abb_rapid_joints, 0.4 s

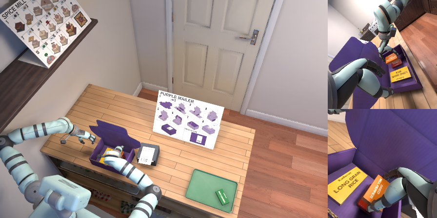R joints 71 14 -56 95 66 -107 112, 482 110 977, -2 19 -98, 99 11 0, 71, tips 13 -1 105, 18 82 106, 3 82 105. L joints 107 96 -101 117 137 -52 -15, 438 266 1078, 0 0 -100, -53 85 0, 40, tips 12 -13 104, 18 -65 105, 4 -66 105. Torso joints 269. Base. Camera -77 -545 2446, 54 30 -79, 46 -89 -3
T_ROB_R: MoveAbsJ [70.8,14.3,-56.2,95.4,65.6,-107.1,112.0], vmax, fine, tool0;
T_ROB_R: g_MoveTo 70.7;
T_ROB_R: Set_thumb [12.6,-1.5,105.1];
T_ROB_R: Set_index [17.8,81.5,105.7];
T_ROB_R: Set_middle [3.2,82.2,105.3];
T_ROB_L: MoveAbsJ [107.3,95.9,-101.1,116.5,136.7,-52.3,-15.0], vmax, fine, tool0;
T_ROB_L: g_MoveTo 39.9;
T_ROB_L: Set_thumb [12.3,-13.1,104.5];
T_ROB_L: Set_index [18.2,-65.4,105.4];
T_ROB_L: Set_middle [3.6,-65.8,105.1];
Set_torso [268.7];
Set_base [0.0,0.0,0.0];

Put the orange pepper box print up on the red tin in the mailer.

T_ROB_R: MoveAbsJ [66.3,13.7,-59.5,93.1,57.9,-99.7,109.1], vmax, fine, tool0;
T_ROB_R: g_MoveTo 55.8;
T_ROB_R: Set_thumb [13.1,7.7,106.0];
T_ROB_R: Set_index [17.6,76.0,106.7];
T_ROB_R: Set_middle [4.2,80.2,105.4];
T_ROB_L: MoveAbsJ [107.3,95.9,-101.1,116.5,136.8,-52.3,-15.2], vmax, fine, tool0;
T_ROB_L: g_MoveTo 40.1;
T_ROB_L: Set_thumb [12.4,-13.0,104.5];
T_ROB_L: Set_index [18.6,-65.4,104.9];
T_ROB_L: Set_middle [3.6,-65.9,105.0];
Set_base [0.1,0.1,0.0];
